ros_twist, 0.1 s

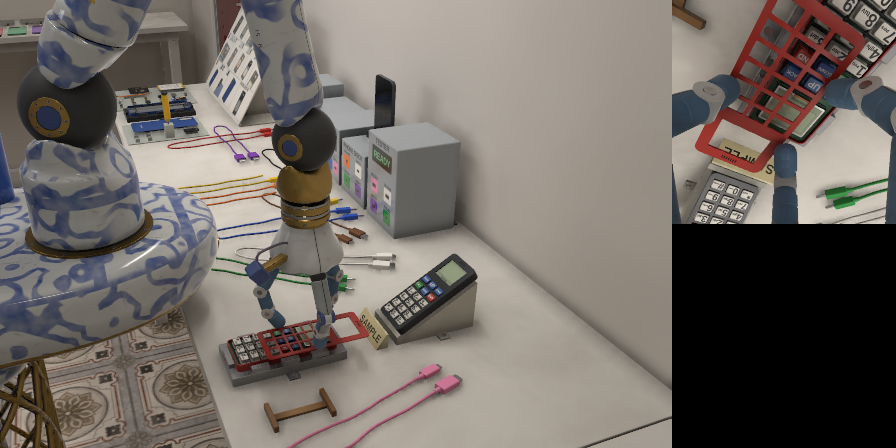R 303 -163 57, 0 -1 -100, -2 100 -1, 59, tips 0 -40 146, 32 20 146, -30 18 146. Base. Camera 59 -854 567, 34 83 -45, 93 -38 0

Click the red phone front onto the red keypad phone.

twist: {linear: {x: 0.003, y: -0.004, z: -0.001}, angular: {x: 0.00, y: 0.00, z: 0.00}}
gripper: {position: 0.045}
thumb: {thumb_x: 0.000, thumb_y: 0.000, thumb_z: 0.000}
index: {index_x: 0.000, index_y: 0.000, index_z: 0.000}
middle: {middle_x: 0.000, middle_y: 0.000, middle_z: 0.000}
cmd_vel: {linear: {x: -0.050, y: 0.047}, angular: {z: 0.00}}
